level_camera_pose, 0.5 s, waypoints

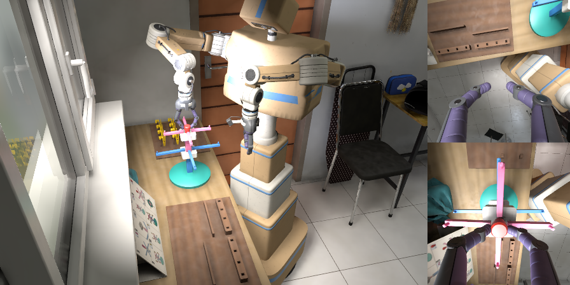R -129 881 1420, 0 100 0, 98 0 21, 24, tips 0 -20 146, 0 21 146. L 129 828 1167, -1 100 0, -11 0 99, 27, tips 0 22 146, 0 -22 147. Base. Camera 1177, 0 57 82, 100 1 0
R468720605500600500598500521024t500500500i500500500 L532707542499600500489500599027t500500500i500500500 B500500500

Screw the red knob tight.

R468720605500600500598500520042t500490501i500509500 L532707542499600500489500599028
